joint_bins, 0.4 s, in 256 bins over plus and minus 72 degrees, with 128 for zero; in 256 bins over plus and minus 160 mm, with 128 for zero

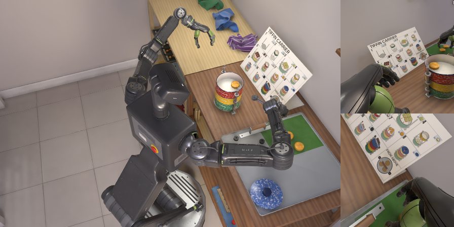R joints 106 54 -112 102 65 -55 54, 559 -258 923, 1 -5 -100, 100 7 1, 38, tips 15 10 124, 15 83 125, 6 43 74, -10 40 66, -21 39 59. L joints 76 41 -33 58 97 -90 -19, 587 279 1069, -14 -44 -89, -77 62 -18, 60, tips 15 -9 125, 21 -85 125, 4 -84 125, -12 -85 122, -27 -87 109. Torso joints 368. Base. Camera -470 -662 2286, 38 47 -80, 74 -67 -4

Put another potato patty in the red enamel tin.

124 134 127 109 135 134 123 100 128 128 128 128 128 128 128 128 128 128 128 128 128 128 128 128 128 128 128 128 128 128 160 128 128 128 128 128 128 128 128 128 128 128 128 128 128 128 127 128 128 128
